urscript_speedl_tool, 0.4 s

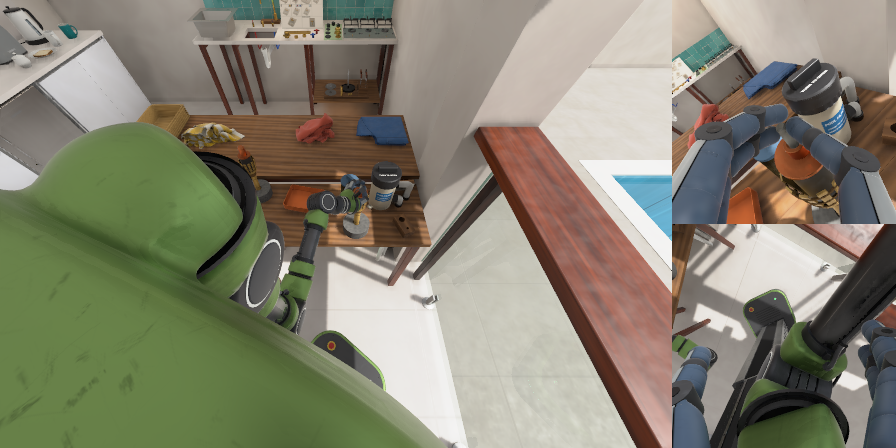R 311 129 -105, 6 100 4, 53 0 -85, 126, tips 0 -75 146, 12 74 147, -12 74 147. L 99 659 599, 44 25 86, 68 53 -50, 1, tips 0 10 145, 12 -5 145, -12 -10 146. Base. Head 40 57. Camera 1722, 0 84 54, 100 0 0

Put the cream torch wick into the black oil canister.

speedl(in_tool([0.000, 0.000, 0.000, 0.00, 0.00, 0.00]), a=5) # right
rq_move(0) # right
set_thumb([0.000, 0.000, 0.000]) # right
set_index([0.000, 0.000, 0.000]) # right
set_middle([0.000, 0.000, 0.000]) # right
speedl(in_tool([-0.007, 0.002, 0.002, 0.00, 0.00, 0.00]), a=5) # left
rq_move(255) # left
set_thumb([0.000, 0.000, 0.000]) # left
set_index([0.000, 0.000, 0.000]) # left
set_middle([0.000, 0.000, 0.000]) # left
set_base([0.000, 0.000, 0.000])
set_head([0.00, 0.00])
